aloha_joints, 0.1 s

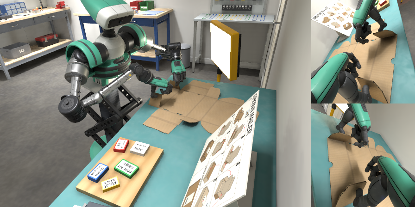R joints 58 52 -46 130 63 -69 15, 449 -62 49, 8 9 -99, 64 76 12, 31, tips 18 15 107, 16 78 108, 6 44 74, -10 40 66, -21 39 60. L joints 48 51 -34 130 67 -72 6, 446 86 48, 6 -10 -99, -60 79 -12, 30, tips 16 -15 107, 16 -77 107, 6 -44 75, -10 -40 66, -21 -39 59. Torso joints 187. Base. Camera 972 -897 616, -48 70 -53, 84 54 -5
[0.837, 0.895, -0.599, 2.270, 1.168, -1.255, 0.108, 0.31, 0.016, -0.015, 0.107, 0.016, -0.077, 0.107, 0.006, -0.044, 0.075, -0.010, -0.040, 0.066, -0.021, -0.039, 0.059, 1.005, 0.900, -0.796, 2.273, 1.096, -1.206, 0.267, 0.32, 0.018, 0.015, 0.107, 0.016, 0.078, 0.108, 0.006, 0.044, 0.074, -0.010, 0.040, 0.066, -0.021, 0.039, 0.060, 0.187, 0.000, 0.000, 0.000]

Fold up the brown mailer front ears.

[0.801, 0.856, -0.663, 2.306, 0.938, -1.264, 0.322, 0.31, 0.016, -0.016, 0.107, 0.016, -0.078, 0.107, 0.006, -0.044, 0.075, -0.010, -0.040, 0.066, -0.021, -0.039, 0.059, 0.967, 0.848, -0.857, 2.297, 0.860, -1.245, 0.488, 0.32, 0.017, 0.014, 0.107, 0.016, 0.078, 0.108, 0.006, 0.044, 0.074, -0.010, 0.040, 0.066, -0.021, 0.039, 0.060, 0.187, 0.000, 0.000, 0.000]
